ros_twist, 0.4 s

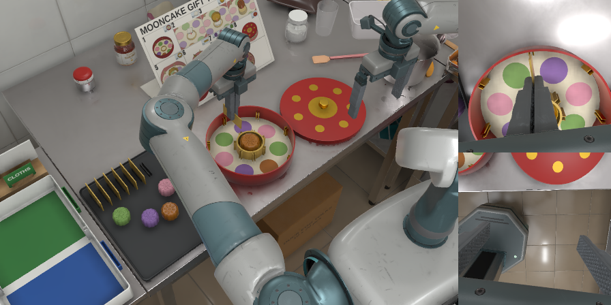R 440 -283 248, 0 0 -100, 0 -100 0, 128. L 705 -23 87, 0 0 -100, 17 -98 0, 1. Camera -117 444 1159, 53 -29 -80, -49 -87 0

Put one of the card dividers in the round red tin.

right_twist: {linear: {x: 0.000, y: 0.000, z: 0.000}, angular: {x: 0.00, y: 0.00, z: 0.00}}
right_gripper: {position: 0.128}
left_twist: {linear: {x: 0.001, y: 0.001, z: -0.023}, angular: {x: 0.00, y: 0.00, z: 0.00}}
left_gripper: {position: 0.000}
